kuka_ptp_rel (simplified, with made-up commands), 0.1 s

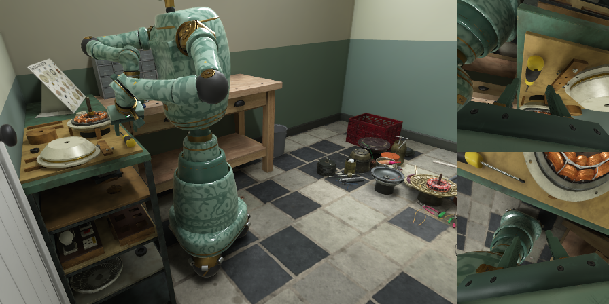R joints 95 21 -103 139 103 -100 -67, 272 -54 917, 7 5 -100, 61 -79 0, 51. L joints 41 67 -50 128 106 -72 -20, 364 187 896, 3 -57 -82, 100 4 1, 54. Torso joints 310. Base. Camera 502 1223 1237, -43 -80 -42, -87 49 -5

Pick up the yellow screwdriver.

R: PTP_REL {A1 0.01, A2 -0.03, A3 -0.01, A4 0.03, A5 0.00, A6 -0.01, A7 0.06}
L: PTP_REL {A1 -0.16, A2 0.08, A3 -0.05, A4 0.14, A5 -0.22, A6 0.19, A7 0.00}
